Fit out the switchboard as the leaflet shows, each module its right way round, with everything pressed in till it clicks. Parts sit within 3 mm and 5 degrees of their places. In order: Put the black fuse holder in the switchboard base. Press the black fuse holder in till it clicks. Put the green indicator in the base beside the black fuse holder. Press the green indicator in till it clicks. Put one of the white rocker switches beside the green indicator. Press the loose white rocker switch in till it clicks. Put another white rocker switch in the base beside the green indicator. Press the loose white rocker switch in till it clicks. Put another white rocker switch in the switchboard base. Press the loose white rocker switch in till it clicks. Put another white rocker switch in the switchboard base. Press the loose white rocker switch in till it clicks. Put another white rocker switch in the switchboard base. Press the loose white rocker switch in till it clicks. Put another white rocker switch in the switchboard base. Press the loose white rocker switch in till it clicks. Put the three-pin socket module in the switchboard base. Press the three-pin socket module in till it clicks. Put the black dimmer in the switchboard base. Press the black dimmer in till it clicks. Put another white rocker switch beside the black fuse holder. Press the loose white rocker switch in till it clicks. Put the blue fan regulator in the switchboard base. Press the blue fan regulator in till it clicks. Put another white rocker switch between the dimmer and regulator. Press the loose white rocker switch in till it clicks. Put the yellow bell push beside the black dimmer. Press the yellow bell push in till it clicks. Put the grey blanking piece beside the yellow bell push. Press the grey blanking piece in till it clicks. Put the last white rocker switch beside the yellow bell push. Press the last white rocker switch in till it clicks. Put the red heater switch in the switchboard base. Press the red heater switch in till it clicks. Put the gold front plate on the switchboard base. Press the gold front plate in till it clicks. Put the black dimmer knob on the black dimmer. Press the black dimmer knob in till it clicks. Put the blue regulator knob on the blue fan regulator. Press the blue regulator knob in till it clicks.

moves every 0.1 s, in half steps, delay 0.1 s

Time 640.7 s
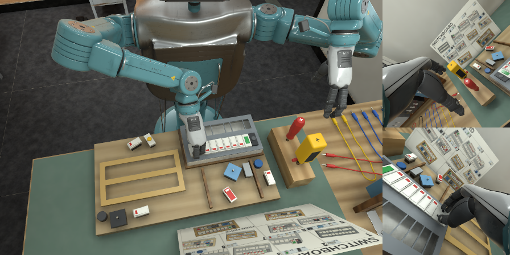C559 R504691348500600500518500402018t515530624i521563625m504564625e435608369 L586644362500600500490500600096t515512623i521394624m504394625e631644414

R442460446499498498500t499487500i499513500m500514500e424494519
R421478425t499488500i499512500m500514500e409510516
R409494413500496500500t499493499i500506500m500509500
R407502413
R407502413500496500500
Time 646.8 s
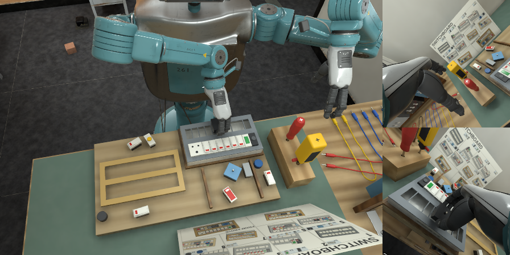C559 R523689368500600500520500402040t515519624i521573626m504574626e456606371 L586644362500600500490500600096t515512623i521394624m504394625e631643414

R500514500e502528483
R500516500e501524484
R500516500e502524486
R500512500
hold
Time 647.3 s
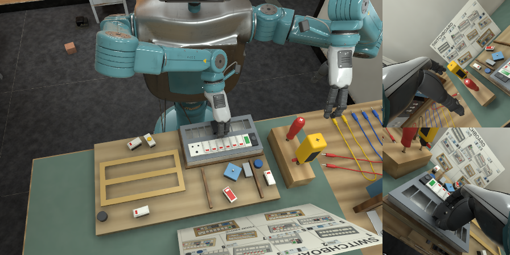C559 R523692368500600500520500402040t515519624i521573626m504574625e456613367 L586644361500600500490500600096t515512623i521394624m504394625e631644414

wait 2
Rt501509498i500495499m500497499
Rt500501500i500499500m500499500
Rt500499500i500501500m500501500
Rt500498500i500502500m500502500
Rt500498500i500502500m500502500
Rt500498500i500503500m500503500
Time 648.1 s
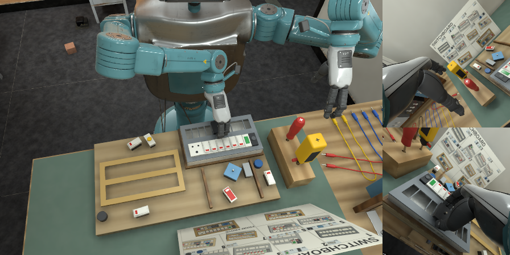C559 R523693368500600500520500402044t515517625i521575626m504575626e457613367 L586644362500600500490500600096t515512623i521394624m504394625e631644414

Rt500497500i500504500m500504500
Rt500498500i500503500m500503500
hold
Rt501500500
R500494500
R499484498
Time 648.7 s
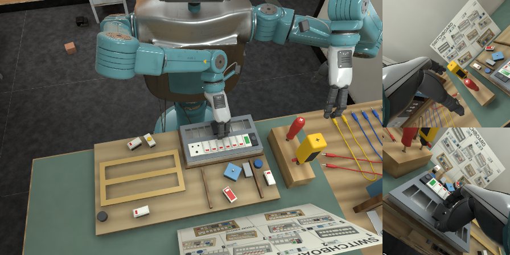C559 R523693368500600500520500402050t515514624i521579626m504580626e457613367 L586644362500600500490500600096t515512623i521394624m504394625e631643414

R499478498t500506500i500494500m500494500
R500480500t500512500i500488500m500488500
R500486500t500512500i500487500m500487500
Rt500511500i500494500m500494500
Rt500504500i500495500m500494500
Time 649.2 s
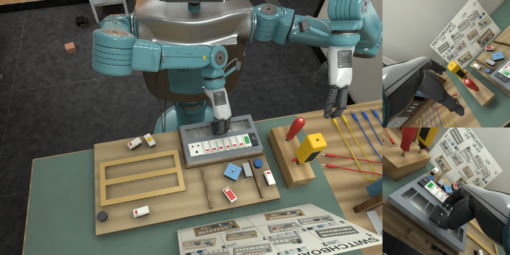C559 R523688368500600500520500402031t515523625i521569626m504570626e455612368 L586644362500600500490500600096t515512623i521394624m504394625e631643414

Rt500504500
R500502500t500503499i500495499m501497499
R500504500t501512497i499491497m501495498
R500508500t500501500i500499500m500500499
R500510500i500502501
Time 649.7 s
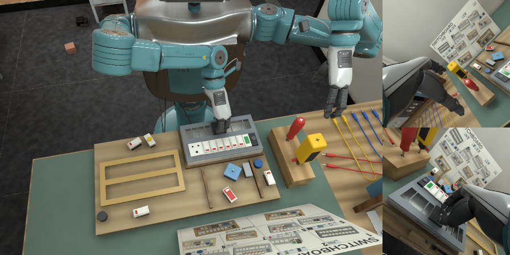C559 R523689368500600500520500402016t516531624i521562625m504563625e455612368 L586644362500600500490500600096t515512623i521394624m504394625e631643414

R500516500m500502501
R500528500
R500528500e506524488
R498524501e504522489
Ri500501500
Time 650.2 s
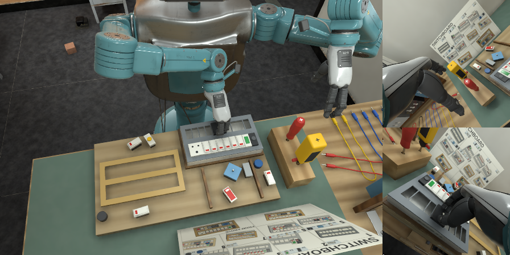C559 R523691368501600500520500402018t515530624i521563625m504564625e456614366 L586644362500600500490500600096t515512623i521394624m504394625e631643414

hold
Ri500502500
R498518501t501499500
R498500501
R494478495498504501500t501495500i500505500m499504500
R470462467498520501500t500489501i500512500m499510500
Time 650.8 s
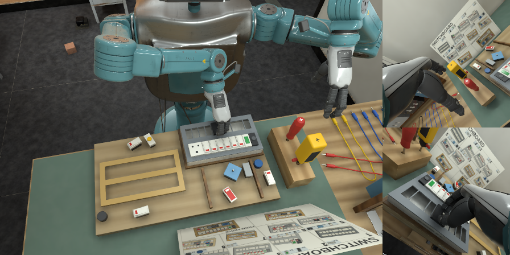C559 R523691368500600501520501402019t515530624i521564625m504564625e455615366 L586644362500600500490500600096t515512623i521394624m504394625e631644414

R446462438500538500500t500486500i500514500m500514500
R429478416500550500500t500486500i500513500m500514500
R420494407500556500500t500491500e450498497
R417500403500560500500m500504500
R417500403498560501500
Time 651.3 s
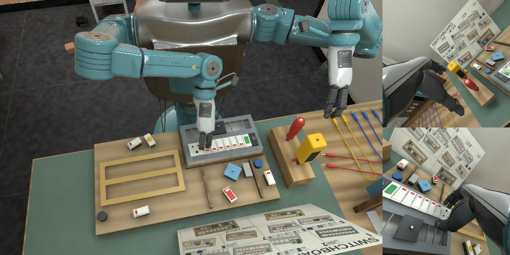C559 R509685352500600501486501401051t515514624i521580625m504580625e444612366 L586644361500600500490500600096t515512623i521394624m504394625e631644414

R417502403498560501500
R417504403498560501500
R417502403498560501500
R417502403498560501500e488520491
R417502403500560500500e500520490
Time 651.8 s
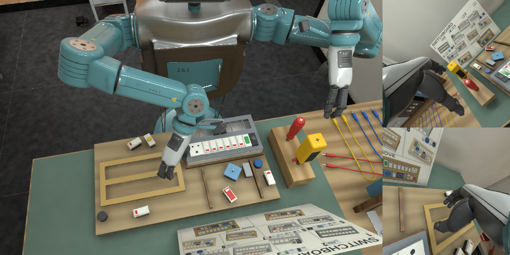C559 R487685326500600500437500423054t515512625i521581625m504581625e435617364 L586644362500600500490500600096t515512623i521394624m504394625e631644414

R418502404498558501500
R423506411498554501500
R432514423498548501500
R457524450498532501500
R481532474498514501500
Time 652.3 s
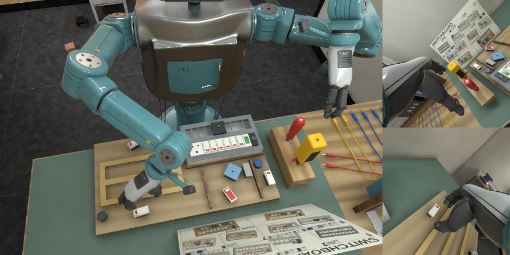C559 R466687303500600501407501463054t515512625i521581625m504581625e437625360 L586644362500600500490500600096t515512623i521394624m504394625e631643414

R496524491
hold
hold
hold
hold
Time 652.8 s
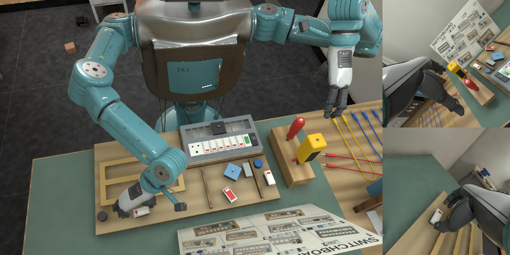C559 R463691299500600500405500469054t515512625i521581625m504581625e438629359 L586644362500600500490500600096t515512623i521394624m504394625e631643414

R500516500
R500534500
R500542500
R501538502t500504500i500497500m500497500e505512496
R501524502t500506500i500495500m500495500
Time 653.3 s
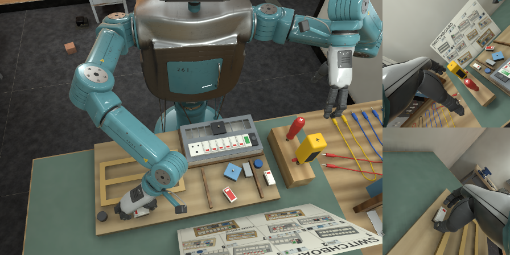C559 R463698299500600500405500469054t515512625i521581625m504581625e438632358 L586644361500600500490500600096t515512623i521394624m504394625e631643414

R500512500t500506500m500495500
Rt500505500i500495500m500495500
Rt500504500i500496500m500495500
Rt500499500i500499500m500499500
Rt501516497i500491499m500495499
Rt503533490i499480495m500490497
R500488500t504543483i499473492m501486495
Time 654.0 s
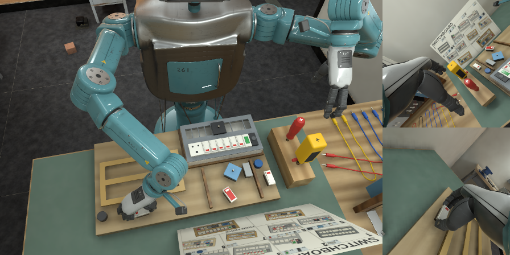C559 R463700299500600500405500469042t515518625i521575625m504575625e439632358 L586644362500600500490500600096t515512623i521394624m504394625e631644414

R500464500t503538486i499475493
R506436505500498500500t503536488m501485496
R515412514500494500500t502532490i500478494m500487496
R538418534500482500500t502526493i500482496m500489498
R567448559500466500500t501520495i500486497m500492498e499450518
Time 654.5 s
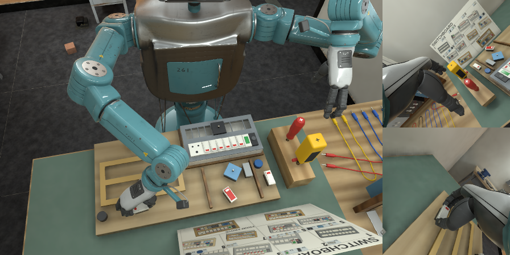C559 R465688301500600500405500467039t516521624i521574625m504574625e438627359 L586644362500600500490500600096t515512623i521394624m504394625e631644414

R589478578500454500500t500515497i500490498m500494498e506460515
R597494585500452500500t500511498i500493499m500495499e515468514
R599500585502452499500t500510498i500494499e526476511
R599500585503452500500t500513498i499492499e532482509
R599500585502450499500t501519496i499488498m500492498e540482510
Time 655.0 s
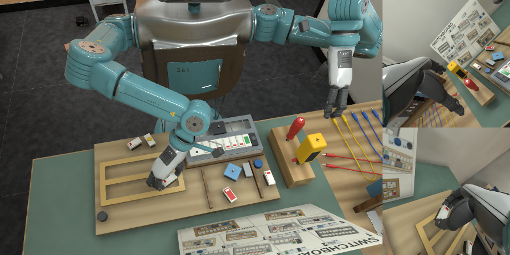C559 R487681319500600499424499435040t515519624i521574625m504575626e440616364 L586644362500600500490500600096t515512623i521394624m504394625e631644414

R598500587502450499500t502523494i499486497m500491497
R598500587502450499500t502524494i500485497
R598500587500452500500t502523495i500486497
R598502587500452500500t501522495
R598502587502452499500e556528498
